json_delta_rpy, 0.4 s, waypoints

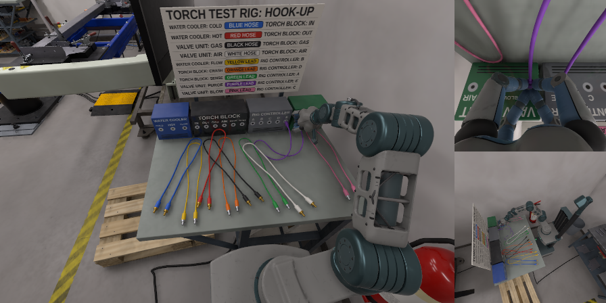R 700 -264 86, 70 0 -72, 50 71 49, 7, tips 0 -18 155, 17 0 155, 0 8 150, -9 0 151. Base. Head -6 49. Camera 17 155 687, 66 -7 -75, -10 -100 0

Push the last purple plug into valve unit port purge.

{"arm": {"position": {"x": 6.0, "y": 0.3, "z": 0.7}, "rotation": {"roll": 0.0, "pitch": -0.3, "yaw": 0.0}, "grip": 0.00, "thumb": {"thumb_x": 0.0, "thumb_y": 24.8, "thumb_z": -15.3}, "index": {"index_x": -37.6, "index_y": -1.0, "index_z": -28.7}, "middle": {"middle_x": 0.0, "middle_y": -26.0, "middle_z": -21.3}, "ring": {"ring_x": 26.2, "ring_y": 0.0, "ring_z": -21.3}}, "base": {"forward": 0.1, "left": 0.0, "turn_left": 0.0}, "head": {"pan": -0.1, "tilt": 0.0}}
